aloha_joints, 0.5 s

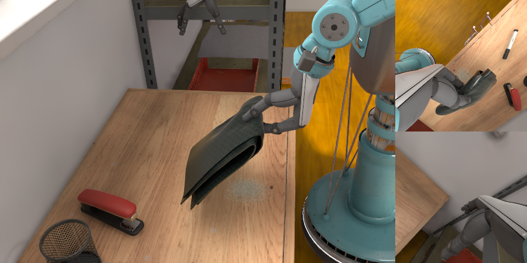R joints 87 5 -80 83 42 -88 75, 566 42 961, 0 0 -100, 100 0 0, 96, tips 15 -12 123, 21 106 124, 4 106 125. L joints 31 125 -51 127 -83 29 17, 381 501 984, 88 0 -47, 47 1 88, 8, tips 16 -32 125, 21 -54 126, 4 -55 126. Torso joints 282. Camera 333 1090 1411, 20 -78 -60, -98 -20 -8
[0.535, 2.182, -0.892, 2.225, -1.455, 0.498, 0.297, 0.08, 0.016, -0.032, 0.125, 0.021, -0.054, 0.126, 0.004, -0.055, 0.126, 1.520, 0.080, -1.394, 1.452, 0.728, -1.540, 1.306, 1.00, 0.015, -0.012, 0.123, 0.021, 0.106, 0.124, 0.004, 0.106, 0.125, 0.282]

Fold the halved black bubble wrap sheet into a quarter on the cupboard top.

[0.536, 2.209, -1.026, 2.279, -1.647, 0.348, 0.417, 0.00, 0.016, -0.037, 0.124, 0.021, -0.050, 0.124, 0.004, -0.054, 0.124, 1.520, 0.080, -1.394, 1.452, 0.727, -1.540, 1.306, 1.00, 0.015, -0.012, 0.123, 0.021, 0.106, 0.124, 0.004, 0.106, 0.125, 0.282]
